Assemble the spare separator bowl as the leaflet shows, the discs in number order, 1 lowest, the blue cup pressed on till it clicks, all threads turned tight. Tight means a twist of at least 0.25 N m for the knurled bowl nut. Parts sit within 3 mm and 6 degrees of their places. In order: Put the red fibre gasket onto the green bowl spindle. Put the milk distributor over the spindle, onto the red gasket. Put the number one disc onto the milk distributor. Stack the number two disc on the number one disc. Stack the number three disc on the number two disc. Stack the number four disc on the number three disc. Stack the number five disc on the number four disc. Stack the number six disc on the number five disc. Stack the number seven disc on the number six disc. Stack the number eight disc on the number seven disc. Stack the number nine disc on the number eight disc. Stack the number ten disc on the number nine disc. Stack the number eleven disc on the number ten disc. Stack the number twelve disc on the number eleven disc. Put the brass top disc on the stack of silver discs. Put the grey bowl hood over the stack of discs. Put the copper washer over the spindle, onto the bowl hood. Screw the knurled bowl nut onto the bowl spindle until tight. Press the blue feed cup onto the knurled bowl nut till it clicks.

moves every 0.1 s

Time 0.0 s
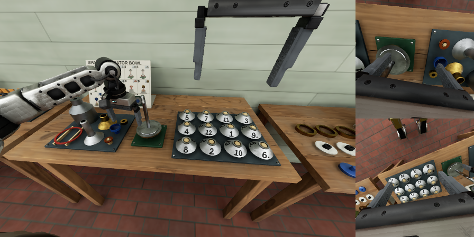C539 R523519299500600500403500525110e581477259 L446582346500600500403500524110e394541297

hold
B501500506
B505500521
L499500500 B509500536
B510500543
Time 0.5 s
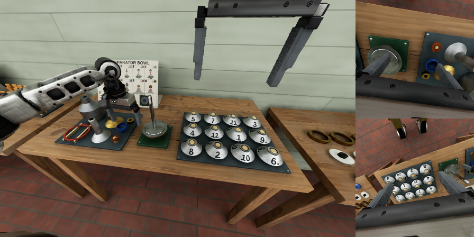C539 R523519299500600500403500525110e582477257 L445582346500600500403500524110e395541298

R499500501 B509501538
B505500522
hold
R502500499 L502500500
hold
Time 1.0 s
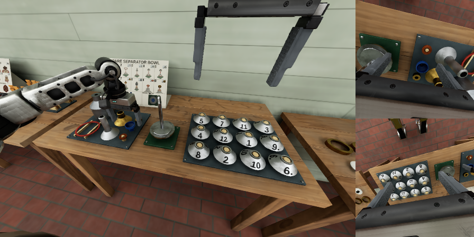C539 R523519299500600500403500525110e581477259 L446582346500600500403500525110e394541297

hold
L499500500
hold
hold
hold
R503504502499504502460 L496498501499496499460
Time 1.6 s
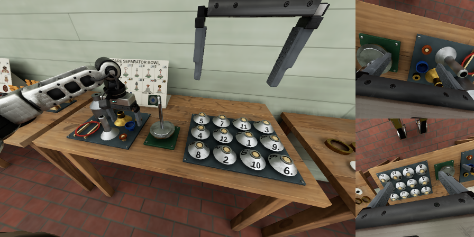C539 R523519299499600500403499525110e581477259 L446582346500600500403500524107e394541297

R506509504499508503460 L492496501497492499460
R510514507498513505462 L488494502496487499460
R512516509498516506500 L485493502495484498460
R514518509498517507500 L482492502495483497474
R513519509498518508500 L482491502495482497500
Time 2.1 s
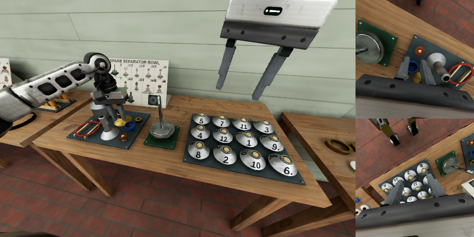C539 R529527303488599498414491550058e589481259 L438578347505600493400505497026e392540296

R513519510497518508500e518510495 L482491502494482498500
R514518510497518507500 L483491503494482498500
R514518510498518507500 L482492503495482498500
R513518510498518507500 L482493503495482498500
R513518510498517507500 L483493503494482498500
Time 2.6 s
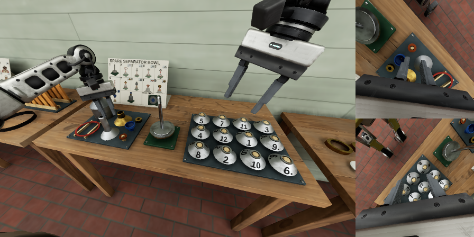C539 R536537309474597500438483576058e599488256 L428574349513598485407507463026e390538294

R514518511497517507500 L483494503494482498500
R514518511497518507500 L484495503495482497500
R514518511498518507500 L484496503495482498500
R513518511498518507500e513510492 L483497503494482498500
R514518511498518508500e512510492 L483497504494482498500
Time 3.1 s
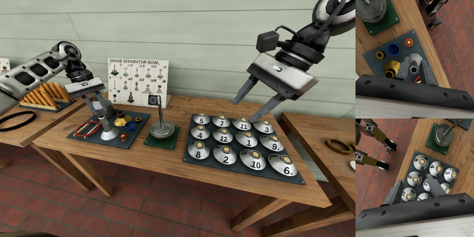C539 R544547315462592506469481593058e606494253 L419571350524595481425505434026e389537293

R514518511498518508500 L483498504495483498500
R514518511498518507500 L484499503495483498500
R514518511497517507500 L484500503495482498500
R514518511497517507500 L484501504495482497500
R515518512498518507500 L484502505497482496500
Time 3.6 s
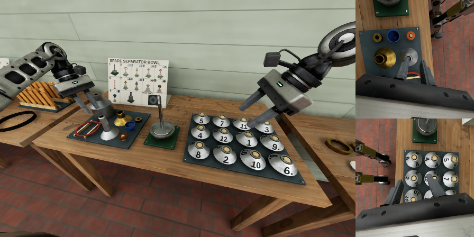C539 R552557320453587516504484599058e613501250 L410571353535592482452501412026e389537292

R515518511498518507500 L485502505500482495500
R515517511498518507500 L485503505501482495500
R515518512498518507500e506507495 L484504506502482495500
R515518512498518507500 L485505507502482494500
R515518512497518507500 L484505506502482494500
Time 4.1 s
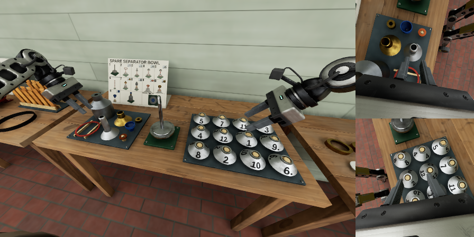C539 R560567327450581529538491592058e617506247 L402573356548588498484506401026e385537287

R515518512497518507500e508517496 L484506506502482494500
R515518512498518507500 L485507506502482494500
R516518512499518507500 L485508506502482494500
R516518512500518506500 L484508506502482495500
R516517512502518505500e506514494 L483509506502482495500
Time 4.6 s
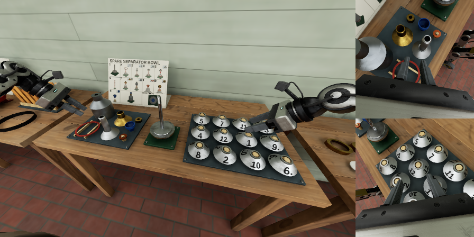C539 R568577333452576544567499574058e620513245 L394577359554582518519509402026e380537280

R516517513505518505500e506516494 L484510506502482494500
R517517513506518504500e505512494 L484511506502482494500
R517517513505518503500e503509497 L484512506502482494500
R517517512505518503500e502508499 L483512506502483494500
R516516511505517504500e500505502 L483512506502482494500
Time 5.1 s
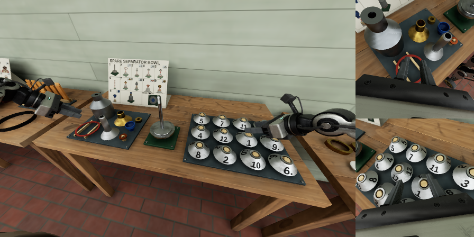C539 R577585339464568564586499550058e622520243 L386583362554575537548508413026e377536273

R512512508504513503500e500504502 L483512506502482495500
R508508506502509502500 L483512506502482495500
R505504503501505501500 L483512506502482494500
L483513506502482494500
L483512506502483495500
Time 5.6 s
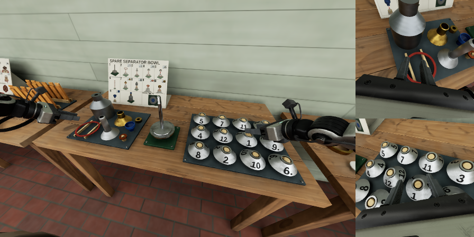C539 R581589342471564571593500537058e622522243 L377590366546568557575504434026e375535269

L484511505501484495500
L487508504501488496500
L491506502501491497500
L495503501
hold
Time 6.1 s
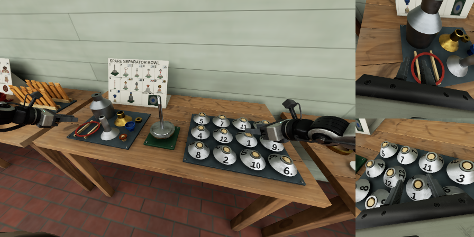C539 R581589342472564571593500537058e622522243 L370594367538564567587500450026e374535267

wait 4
L501500500
hold
hold
L500500500
hold
L501501501
L502507504
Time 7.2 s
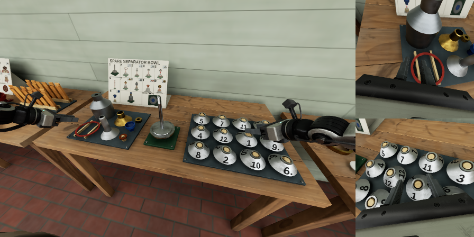C539 R581589342472564571593500537058e622522243 L371594368538564566587500450026e375535268

L503515506
L504519507
L503519507
L502516505
L501513502
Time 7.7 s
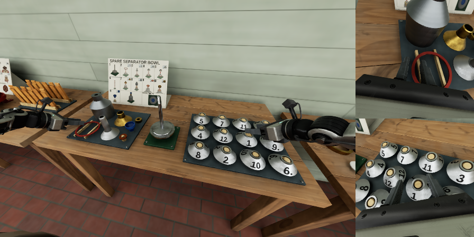C539 R581589342472564571593500537058e622522243 L372603371538564566587500450026e377541272

L500507500
hold
hold
L500500500500500500474
hold
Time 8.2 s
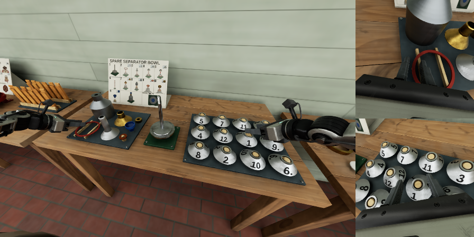C539 R581589342472564571593500537058e622522243 L372604371538564566587500450012e377542273

hold
hold
L500498500
L500487500
L501474500500501500500
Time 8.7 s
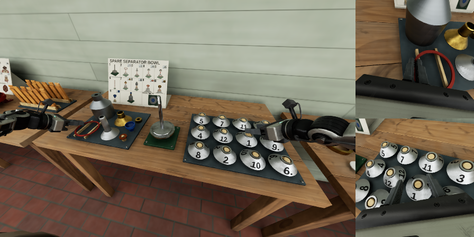C539 R581589342472564571593500537058e622522243 L373602371538564566587500450006e377541272

L503463500500503500500
L508458500500504500500
L519458499500504500500
L531461498500504500500
L542467498500504500500
